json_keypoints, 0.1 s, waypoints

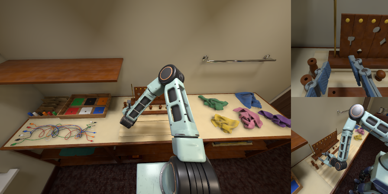R 563 216 175, 89 -4 -46, 10 -96 27, 46. Base. Camera 2 132 813, 71 -3 -70, -4 -100 0
{"arm": {"points": [456.8, 220.9, 229.7, 560.1, 247.9, 165.8, 566.5, 185.1, 183.3]}, "base": [0.0, 0.0, 0.000]}

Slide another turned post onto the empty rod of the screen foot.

{"arm": {"points": [414.5, 274.9, 172.6, 528.4, 306.4, 133.9, 529.9, 241.2, 140.7]}, "base": [0.2, 0.4, 0.001]}
